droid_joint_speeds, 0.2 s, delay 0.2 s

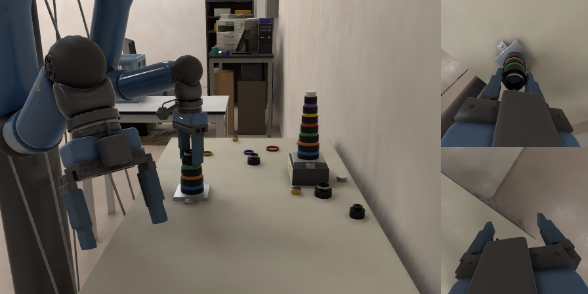R joints 30 -8 132 0 -100 0, 395 -398 207, 36 -21 -91, -50 -87 0, 94. L joints -15 -28 133 0 -104 71, 254 170 107, 1 0 -100, 82 -57 0, 49. Torso joints 760. Base. Camera 689 -862 480, -31 90 -30, 95 32 -1

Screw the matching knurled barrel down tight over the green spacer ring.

[0.01, 0.00, 0.00, 0.00, 0.00, -0.01, 0.00, -0.02, 0.01, 0.00, -0.01, -0.02, -2.08, 0.56, 0.000, 0.000, 0.000, 0.00]
